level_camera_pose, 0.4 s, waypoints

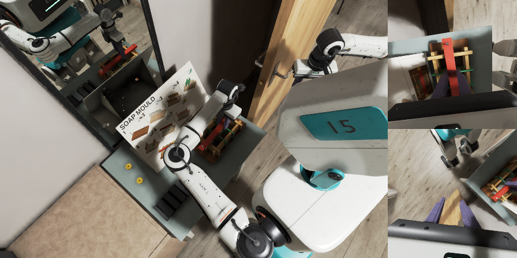R 378 770 543, 0 100 0, -99 0 11, 48. L 80 923 498, 0 100 0, 76 0 -65, 25. Base. Camera 1856, -5 89 46, 100 5 0
R594693386500600500401500511048 L520731375500600500576500435025 B500500500

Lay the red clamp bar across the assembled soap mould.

L520732374500600500576500435048
